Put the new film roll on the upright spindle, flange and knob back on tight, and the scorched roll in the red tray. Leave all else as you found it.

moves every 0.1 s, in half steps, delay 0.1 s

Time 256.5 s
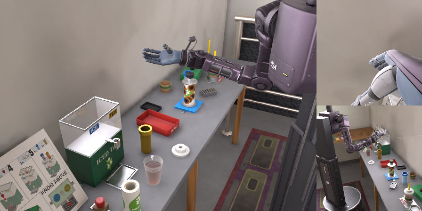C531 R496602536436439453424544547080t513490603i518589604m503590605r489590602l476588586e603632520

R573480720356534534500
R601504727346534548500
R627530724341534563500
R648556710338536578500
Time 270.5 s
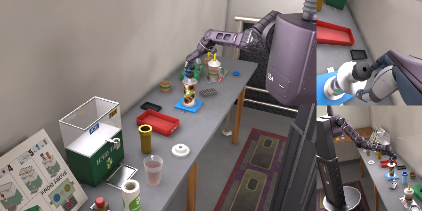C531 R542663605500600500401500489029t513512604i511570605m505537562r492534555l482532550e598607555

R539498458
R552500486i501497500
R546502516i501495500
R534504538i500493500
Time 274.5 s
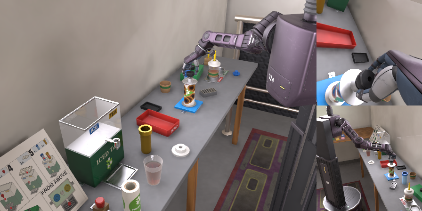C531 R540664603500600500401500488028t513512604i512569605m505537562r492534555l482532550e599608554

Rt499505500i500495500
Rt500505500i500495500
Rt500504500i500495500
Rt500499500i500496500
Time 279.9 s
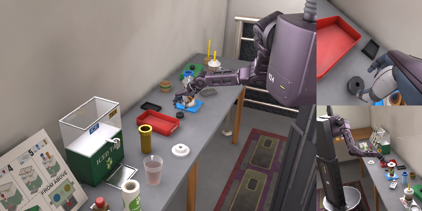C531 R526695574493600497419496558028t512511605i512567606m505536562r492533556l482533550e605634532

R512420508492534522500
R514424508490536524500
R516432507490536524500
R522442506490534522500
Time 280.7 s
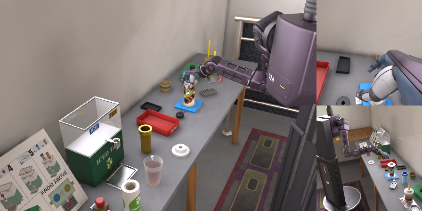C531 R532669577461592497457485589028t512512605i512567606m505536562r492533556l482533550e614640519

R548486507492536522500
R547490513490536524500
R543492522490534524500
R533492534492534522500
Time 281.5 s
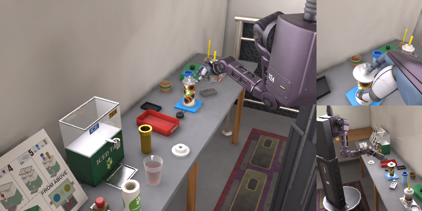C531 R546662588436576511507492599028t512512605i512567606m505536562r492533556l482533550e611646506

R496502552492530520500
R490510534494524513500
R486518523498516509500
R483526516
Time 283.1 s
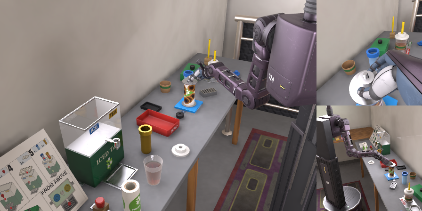C531 R540671603429567522530500596019t513517605i512561606m505536562r492533556l482533550e594648509

Rt500504500i500493500
Rt500502499i500496499
Rt500507499i501492498m500500499r500501499l500500499
Rt501512497i502488496m500500497r500500497l501500498
Ri502487496
Rt501513497i502486497m500500497l501500498
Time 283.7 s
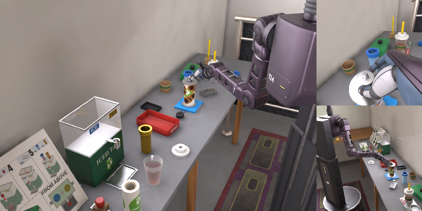C531 R540671603429567522530500596015t513519604i513558605m505536560r492534554l482533549e594648509

Rm500500497r500500498l500500498
Rr500500498l500500498
Ri502486496m500500497r500500498l500500498
Rr500500498l500500498
R500494498
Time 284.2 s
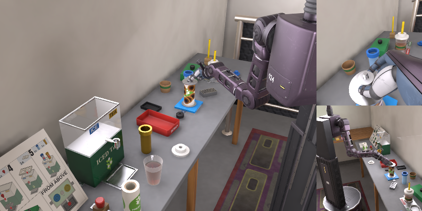C531 R540671603429567522530500596015t513519604i513558606m505537556r492533551l482533546e594648509

R499474496m500500498r499500498l500501498
R499452496
R499436496
R508436498500502500500m500501499r500501499l500501499
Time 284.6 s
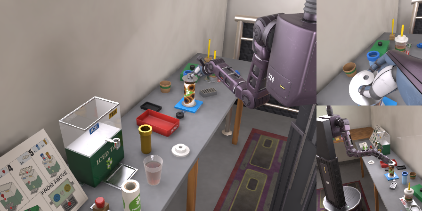C531 R540665602429567522530500596015t512520604i513558606m505537554r491533549l482534544e594648510

R531454500500508500500
R560484503500516500500
R582518504502518500500
R597542506500520500500t502513497r500501499
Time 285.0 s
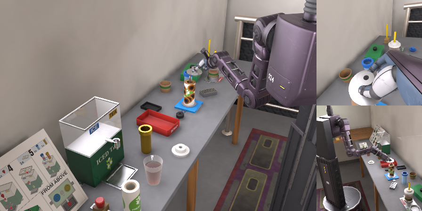C531 R548658603431567527536500593015t512519604i513558606m505537553r492534548l482535543e596647510

R599558505500520500500
R595570504500522500500
R582582503502524500500
R567592501502524500500
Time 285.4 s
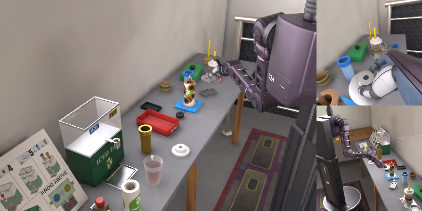C531 R567669605435567536548500587016t513519604i513558606m505538553r492535547l482535543e602648504

R547604501500524500500
R531608500500522500500
R518602499500520498500
R509588496500516498500
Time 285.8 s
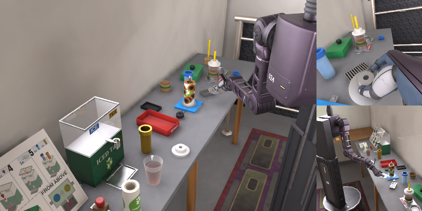C531 R576689606441567546561500579016t513519604i513558605m505538553r492535547l482535543e598650501

R504570497
R500552498
R500536498500502500500
R500526498t501508498i501491498r500501500
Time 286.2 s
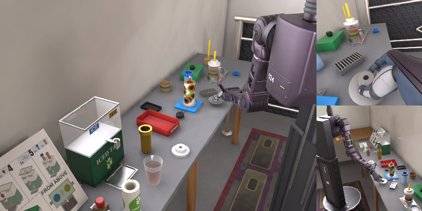C531 R577702605444567548565500576016t513519604i513558605m505538553r492535547l482535543e592649504

Rt500502500i500498500r500501500
R498506500t500499500i500502500r500499500
Rt500497500i500504500r500499500
Rt500494500i500507500m500500501r500499501l500500501
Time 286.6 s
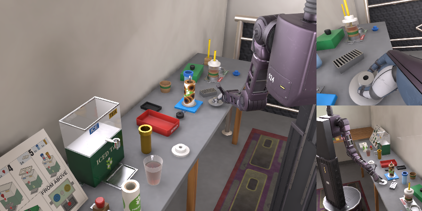C531 R577704606444567549566500575018t513517605i513559606m505538553r492535547l482535543e591649505

R500502498t500493500i500508500m500499504r500500503
Rt500496500i500505500m500500505r500499503l500498504
Rt500499500m500500505r500499506l500499503
Rm500500505l501498503
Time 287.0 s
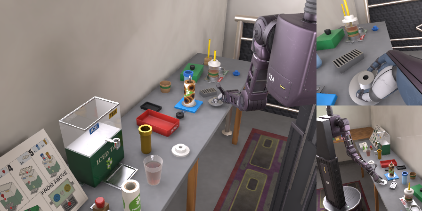C531 R577704605444567549566500575028t513512605i513567606m505537557r492534550l482534546e591649505

Rl501499502
Rl501499502
Rm500500501r500500501
Rm500500501l500500501
hold
R505486495
R510462490t500498500i500502500l500501501
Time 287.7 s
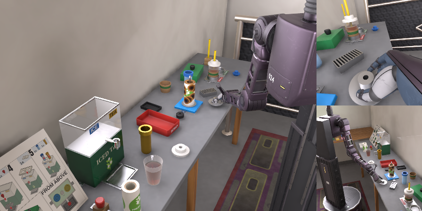C531 R577704605444567549566500575027t513512605i513567606m505537562r492533555l482532549e591649505

R508444486502492500500t500486500i500514500
R496440489502480500500t500481500i500517500
R478440494500468502500i500514499
R465440497500462502500e598478522
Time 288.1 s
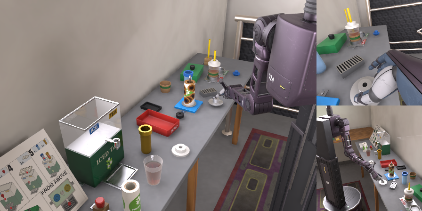C531 R578695604442567546562499578045t512500605i512579606m505537562r492533555l482533550e597650500

R453440499500458502500e592470535
R443438499500458502500e580464548
R441440501501458504500e570456558
R443444503500456502500e566448569
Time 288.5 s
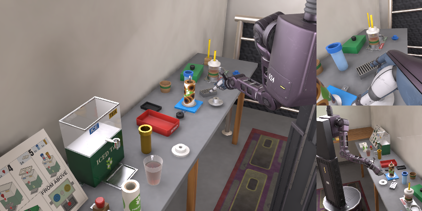C531 R570683603431566530540500592055t512493604i512585605m505537562r492533555l482533550e614645506

R448448504500458502500e560438576
R449450502500458502500e552430582
R455456500500464502500e541430576
R465466501500472502500
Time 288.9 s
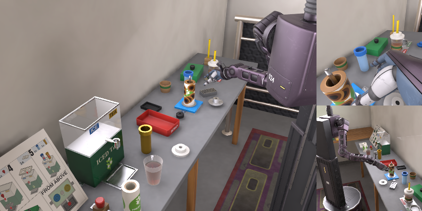C531 R559672603425565509513500599055t513493604i512585605m505537562r492533555l482533550e625635519

R478480500500482502500
R490492500
hold
hold
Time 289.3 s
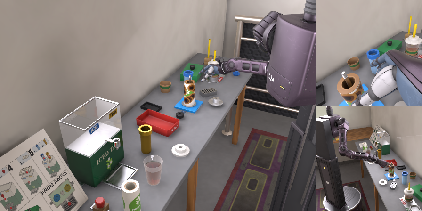C531 R554668603424565499499500600055t513493604i512585605m505537562r492533555l482533550e628626528

hold
Ri501500500m500500501r500500501
Rt500499500i502501500m499501513r500499506l500499502
Rt500498499i504503499m498514531r499502525l502497514
Rt500497499i504504499m498540539r498526543l499512535
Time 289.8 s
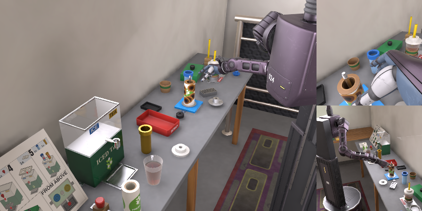C531 R554668603424564499499500600056t512492604i514585605m505536571r492532559l482532552e628626528

Ri503504499m499549528r497549539l494542537
Rm500534511r499549521l493553521
Rm500518500r500528505l495537502
Rm500508499r500514498l499517495
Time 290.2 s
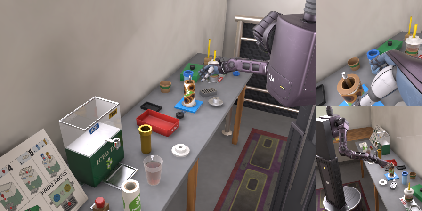C531 R554668603424564499499500600080t512490603i517589604m503583606r489580604l477576591e628626528

Rr500508498l500507496
hold
Rt500504501i500498501m500497500r500499499l500501500
R489508498t500508501i500495501m500494500r500495500l500498501
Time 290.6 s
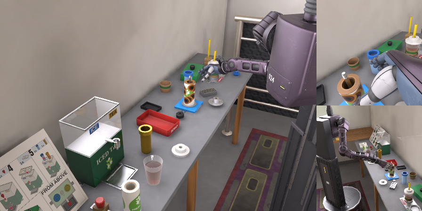C531 R554668603424564499499500600080t512490603i517589604m503590605r490590602l477584588e628626528

R475520499r500495500
R463532499i500494500m500495500r500495500
R459538498t500505501i500497501m500498501
R459538498t500500501i500498500m500498500
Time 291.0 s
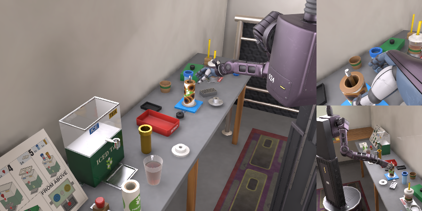C531 R550672603423564499499500600072t513498604i517582605m503583605r490583602l477582589e625628528

R459538498t500499500
R461536497
R465534497
R475522499
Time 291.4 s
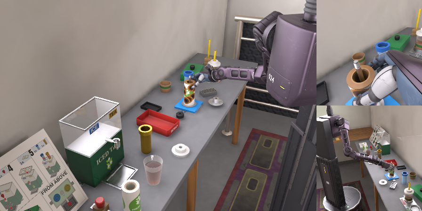C531 R542679603423564499499500600071t513498605i517581605m503581605r490582602l477582589e617632529

hold
R498504498
Rt500502500i500498500m500497500r500497500
Rt500505500i500495500m500495500r500494500l500498501
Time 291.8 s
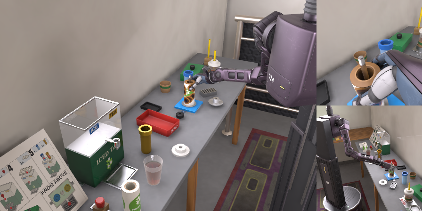C531 R540681603423564499499500600071t513497604i517581605m503581605r490582602l477582589e613633530

Rt500505500m500495500
Rt500505500i500495500m500495500r500494500l500498501
Rt500505500i500495500m500495500r500495500l500497501
Rt500505500i500495500m500495500r500495500l500496502
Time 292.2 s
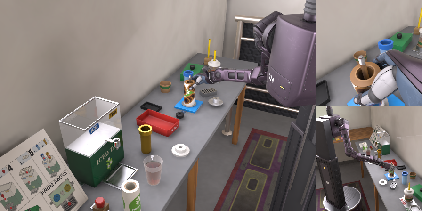C531 R540681603424564499499500600059t513503605i517575605m503575605r490574602l477580590e613633530

Rt500504500i500495500m500495500r500495500
Rt500501500i500499500m500499500r500496500l500492501
Rt500508500i500496500m500499500
Rt501516499i500493500m500497500
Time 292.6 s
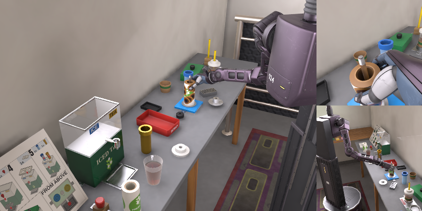C531 R540681603424564499499500600055t513505605i517572605m503573605r490570602l477572592e613633530

Rt501520499i500491500m500495500r500498500
Rt501518498
Rt501519498i500489499m500493499r500497500l500498500
Rt500518498
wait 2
R498476498
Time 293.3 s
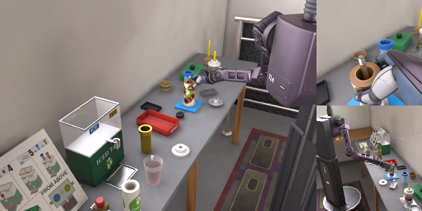C531 R540681603424564499499500600052t513507605i518571605m503572605r489569602l477568592e613633529

R500448498
R500414500
R500394498
R500384498
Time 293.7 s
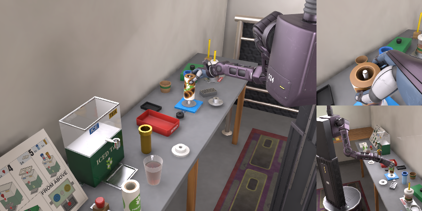C531 R540669603424565499499500600052t512507605i517571605m503572605r489569602l477568592e615634528

R498382498
R498382498
R493388493
R475424474500494500500
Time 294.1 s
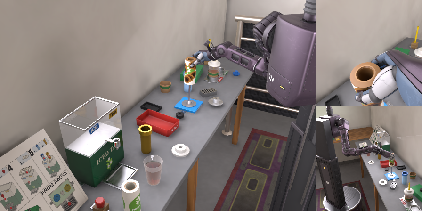C531 R540646603424565499499500600052t512507605i517571605m503572605r489569602l477568592e619630530

R450466451502488500500
R434514433502486500500e481514496
R427542427500486500500
R428560424500486498500
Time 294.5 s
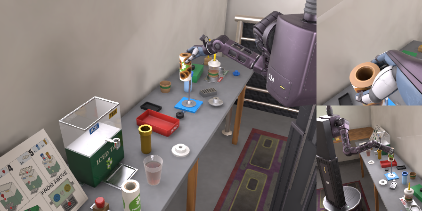C531 R531642593424565494492500600052t512507605i517571605m503572605r489570602l477568592e618630531

R429562426500486498500t502519498i500490500
R429562426500486500500
R429560426500484500500
R429562426500484498500
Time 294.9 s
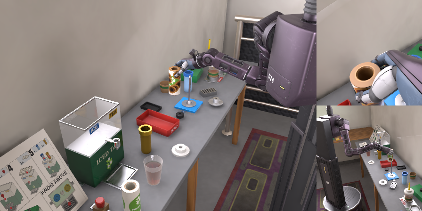C531 R517653579425565487483500599052t513507605i517571606m503572605r489569602l477568592e611637525

R429562426500484498500
R431560428500486500500
R433558429500486500500
R444548440500488500500
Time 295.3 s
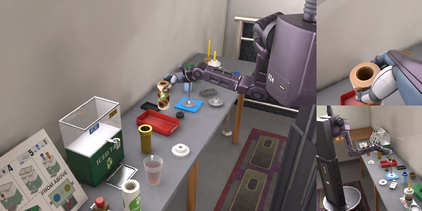C531 R503665565428566480473500596052t513507605i517571606m503572605r489569602l477568592e602643519

R456538453500490498500
R477522474
hold
hold
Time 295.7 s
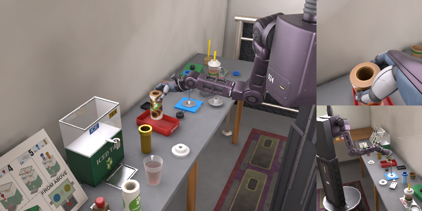C531 R496672557429567475468501595052t513507605i517571606m503572605r489569602l477568592e595646515

hold
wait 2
R502500500
hold
hold
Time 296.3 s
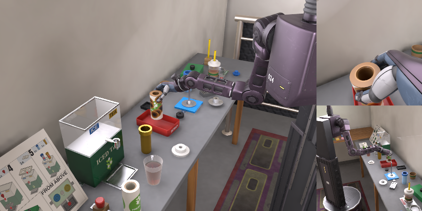C531 R496672557429567475468501595052t513507605i517571606m503572605r489569602l477568592e595646515

hold
R500520500500500502500
R500542500499500504500
R502554500
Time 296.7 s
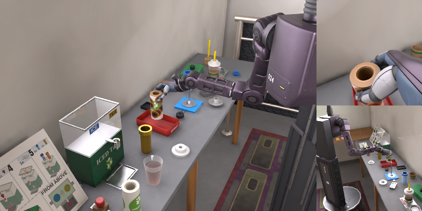C531 R496673557429566476468500595052t513507605i517571606m503572605r489569602l477568592e595646515

R502550498
R500540498
R500528498t501514499i499492500m500496500
R500516498t500505500i500497500m500499500r500499500
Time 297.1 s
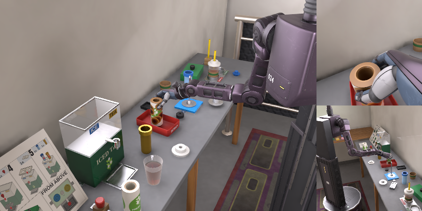C531 R496682557428565475468501595052t513507605i517571606m503572605r489569602l477568592e594646515

Rt500499500i500501500m500501500r500501500l500501500
R502504498t500497500i500503500m500503500r500504500l500504500
Rt500496500i500505500m500505500r500506500
Rt500490500i500510500m500509500r500512500l500512497
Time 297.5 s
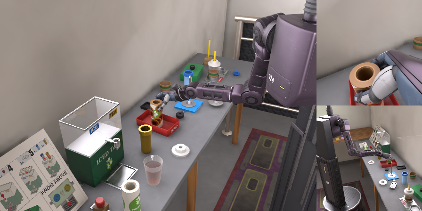C531 R496684557428565475468500595056t513504605i517573606m503574605r489571602l477569592e594646515

Rt500492500i500508500
hold
hold
Rt500501500
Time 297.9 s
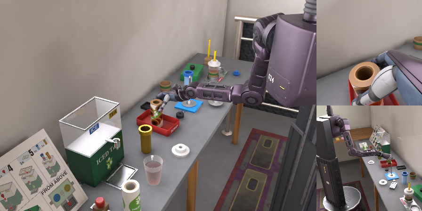C531 R496684557428565475468501595074t513496605i517583606m503582605r489582602l476581589e594646515

Rt500501500
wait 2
R513482504t500497500i500502500m500502500r500503500l501502500
R528460507
R541434500500496500500e557482522
R540422484500492500500l500502499e562478525
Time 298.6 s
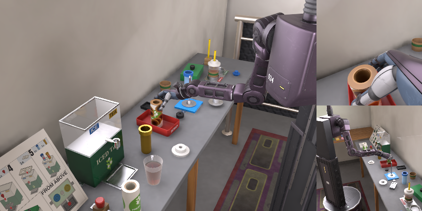C531 R498681558428565475468501595078t513494605i517585606m503584605r489585602l477583588e597646515

R520432453500480502500
R495454423498472502500
R476474399498468502500
R471486390498468500500
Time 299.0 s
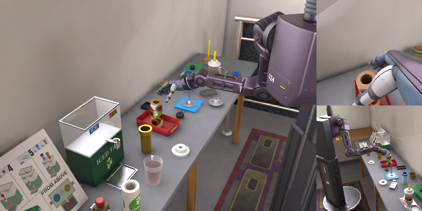C531 R503668550431564467457501590078t513494605i517585606m503584605r489585602l477585587e606642519

R467494384498472500500
R469496384498476500500
R469498384498480502500
R469498384498480502500
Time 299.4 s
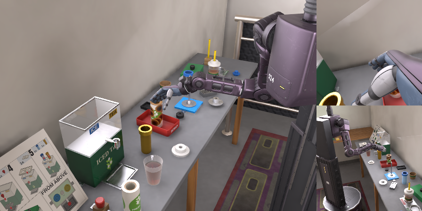C531 R497665528438564454441501581078t513494605i517585606m503584605r489585602l477585587e605644516

R469500384498480502500
R469502384500478500500
R469502384500476500500
R469502384498474500500
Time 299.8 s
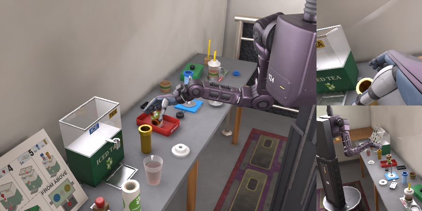C531 R492665505444563446431501572078t513494605i517585606m503584605r489585602l477585587e600648508

R469502384498476502500e461508479
R469504384498478502500e457506488
R470506386498480502500e453504489
R470506386498478500500e447502492
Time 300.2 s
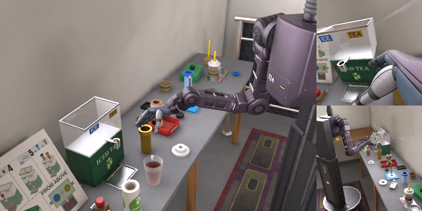C531 R486665482453562437420501560078t513494605i517585606m503584605r489585602l477585587e592650503

R470508386498476500500e444500486
R469510384498474500500e439498481
R470514386498472502500e435496482
R471518392498472502500e434492484
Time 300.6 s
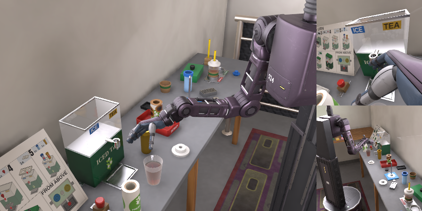C531 R481666460463561430412501547078t513494605i517585606m503584605r489585602l477585587e582650499

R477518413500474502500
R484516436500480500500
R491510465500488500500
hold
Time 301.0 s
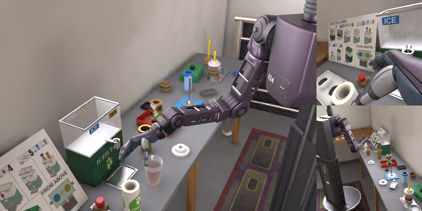C531 R476669442475561425405500532078t513494605i517585606m503584605r489585602l477585587e571649496

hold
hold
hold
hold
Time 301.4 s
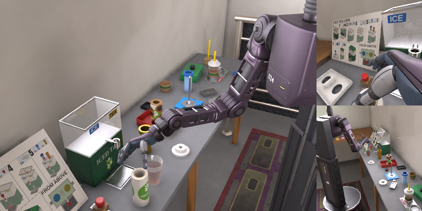C531 R476669440476560424405500530078t513494605i517585606m503584605r489585602l477585587e569648496

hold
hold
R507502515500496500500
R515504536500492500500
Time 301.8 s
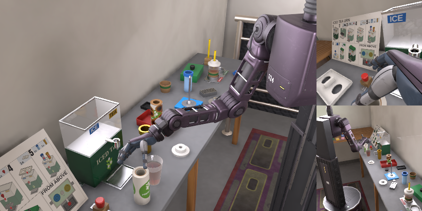C531 R476669440476560424405500530078t513494605i517585606m503584605r489585602l477585587e569648496

R523504557500488500500
R527504566500488500500
R524504561500488500500
R519502545500490500500
